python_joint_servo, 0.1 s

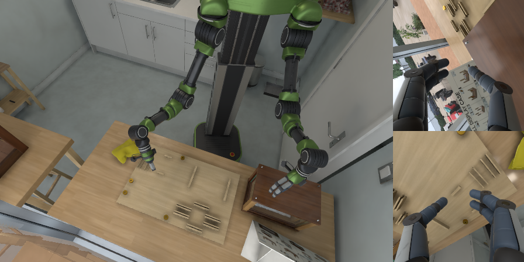R joints 38 28 75 39 -85 117, 586 -518 965, 3 4 -100, -88 -47 -5, 41, tips 0 -30 145, 12 29 146, -12 29 146. L joints -4 48 67 2 -104 -60, 788 81 1139, 40 -61 -68, -20 66 -72, 36, tips 0 27 145, 12 -26 147, -12 -26 147. Torso joints 716. Base. Camera 1062 -332 2038, -55 5 -83, 1 100 6
right.servo_j([0.663, 0.486, 1.317, 0.682, -1.489, 2.049])
right.gripper.move(0.041)
right.move_thumb(0.000, -0.030, 0.145)
right.move_index(0.012, 0.029, 0.146)
right.move_middle(-0.012, 0.029, 0.146)
left.servo_j([-0.076, 0.833, 1.172, 0.032, -1.814, -1.047])
left.gripper.move(0.036)
left.move_thumb(0.000, 0.027, 0.145)
left.move_index(0.012, -0.026, 0.147)
left.move_middle(-0.012, -0.026, 0.147)
torso.move(0.716)
base.move(0.000, 0.000, 0.000)

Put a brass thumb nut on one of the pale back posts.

right.servo_j([0.738, 0.497, 1.285, 0.632, -1.466, 2.032])
right.move_thumb(0.000, -0.030, 0.146)
left.servo_j([-0.076, 0.833, 1.171, 0.032, -1.815, -1.047])
